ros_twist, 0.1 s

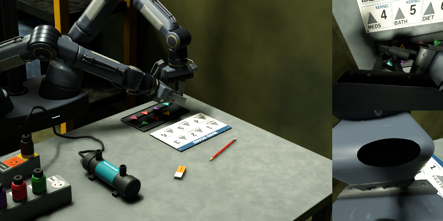R 453 424 61, 11 87 -49, 99 -12 0, 44. L 451 414 62, 0 1 -100, -11 -99 -1, 25. Camera 1874 -747 908, -71 55 -44, 60 80 3

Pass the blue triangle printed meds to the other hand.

right_twist: {linear: {x: -0.004, y: -0.006, z: 0.002}, angular: {x: 0.00, y: 0.00, z: 0.00}}
right_gripper: {position: 0.044}
left_twist: {linear: {x: 0.000, y: 0.000, z: 0.000}, angular: {x: 0.00, y: 0.00, z: 0.00}}
left_gripper: {position: 0.023}
